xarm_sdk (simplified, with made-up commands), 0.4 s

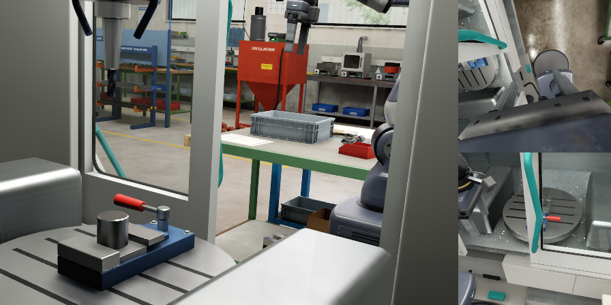R 319 121 444, 7 6 -100, 9 -99 -5, 75. Camera -329 1412 448, 53 -82 -20, -83 -55 6
arm.set_servo_cartesian([319.4, 121.3, 443.8, -177.0, -4.4, 4.9])
arm.set_gripper_position(580)

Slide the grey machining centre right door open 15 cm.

arm.set_servo_cartesian([347.4, 144.3, 421.9, -171.5, -15.0, 15.1])
